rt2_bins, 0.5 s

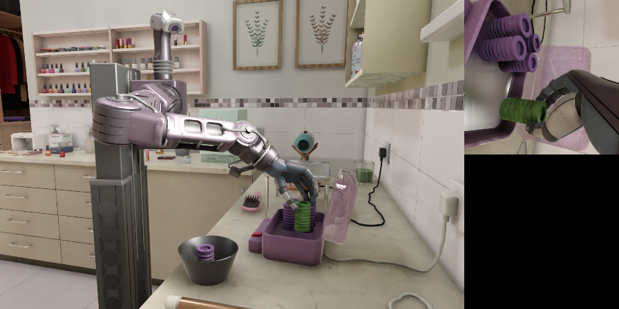R 451 -406 121, 38 -48 -79, 79 62 0, 28, tips 13 20 104, 17 61 105, 3 61 105, -10 55 102, -23 57 92. Camera 320 -1106 339, -3 99 -15, 100 3 0

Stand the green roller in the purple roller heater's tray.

0 129 124 105 128 128 128 211 128 128 128 128 128 128 128 128 128 128 128 128 128 128 128
